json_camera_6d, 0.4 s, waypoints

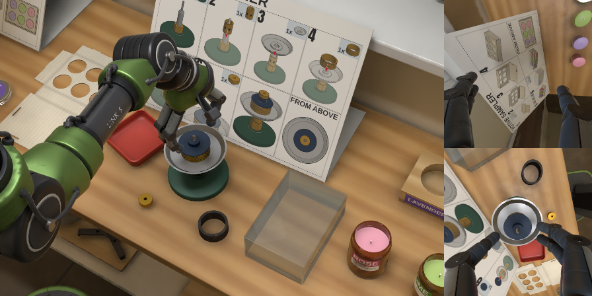R -51 -31 1293, 3 61 79, -79 50 -36, 61, tips 0 -39 145, 12 39 147, -12 39 147. L -506 -425 1437, 12 18 98, -78 63 -2, 126, tips 0 75 145, 12 -74 147, -12 -74 147. Base. Camera 1154, -4 -60 -80
{"right": {"position": [-0.051, -0.031, 1.293], "rotation": [0.616, 0.614, -0.493, -0.787, 0.501, -0.361], "gripper": 0.061, "thumb": [0.000, -0.039, 0.145], "index": [0.012, 0.039, 0.147], "middle": [-0.012, 0.039, 0.147]}, "left": {"position": [-0.506, -0.425, 1.437], "rotation": [0.618, 0.756, -0.216, -0.777, 0.630, -0.017], "gripper": 0.126, "thumb": [0.000, 0.075, 0.145], "index": [0.012, -0.074, 0.147], "middle": [-0.012, -0.074, 0.147]}, "base": [0.000, 0.000, 0.000]}

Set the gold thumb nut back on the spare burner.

{"right": {"position": [-0.076, -0.007, 1.259], "rotation": [0.105, 0.789, -0.605, -0.994, 0.095, -0.049], "gripper": 0.037, "thumb": [0.000, -0.025, 0.144], "index": [0.012, 0.024, 0.146], "middle": [-0.012, 0.025, 0.146]}, "left": {"position": [-0.506, -0.425, 1.437], "rotation": [0.618, 0.756, -0.215, -0.776, 0.630, -0.016], "gripper": 0.126, "thumb": [0.000, 0.075, 0.145], "index": [0.012, -0.074, 0.147], "middle": [-0.012, -0.074, 0.147]}, "base": [0.000, 0.000, 0.000]}
